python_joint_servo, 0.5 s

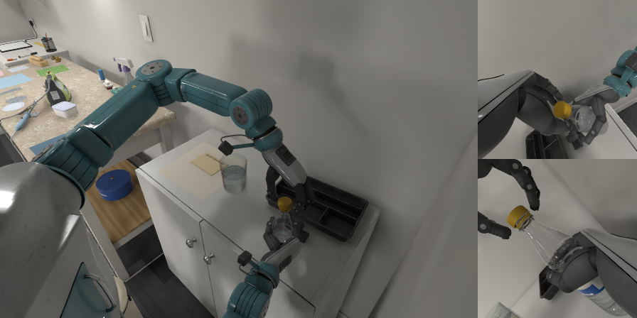R joints 48 -13 -59 61 -156 3 -89, 524 282 112, -7 100 -1, 100 7 0, 8, tips 15 33 121, 21 61 122, 5 50 123. L joints 131 62 -114 108 102 -52 4, 528 246 215, 0 0 -100, -77 64 0, 41, tips 15 -19 125, 21 -75 125, 4 -75 125. Torso joints 238. Camera 426 -170 655, 0 80 -60, 100 -3 -3
right.servo_j([0.839, -0.229, -1.030, 1.067, -2.718, 0.044, -1.558])
right.gripper.move(0.008)
right.move_thumb(0.015, 0.033, 0.121)
right.move_index(0.021, 0.061, 0.122)
right.move_middle(0.005, 0.050, 0.123)
left.servo_j([2.284, 1.085, -1.988, 1.888, 1.773, -0.901, 0.065])
left.gripper.move(0.041)
left.move_thumb(0.015, -0.019, 0.125)
left.move_index(0.021, -0.075, 0.125)
left.move_middle(0.004, -0.075, 0.125)
torso.move(0.238)

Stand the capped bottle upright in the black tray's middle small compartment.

right.servo_j([0.839, -0.228, -1.030, 1.068, -2.717, 0.045, -1.557])
right.gripper.move(0.015)
right.move_thumb(0.014, 0.029, 0.121)
right.move_index(0.021, 0.065, 0.123)
right.move_middle(0.005, 0.055, 0.123)
left.servo_j([2.284, 1.087, -1.986, 1.891, 1.773, -0.903, 0.065])
left.gripper.move(0.023)
left.move_thumb(0.015, -0.028, 0.125)
left.move_index(0.021, -0.068, 0.125)
left.move_middle(0.004, -0.065, 0.125)
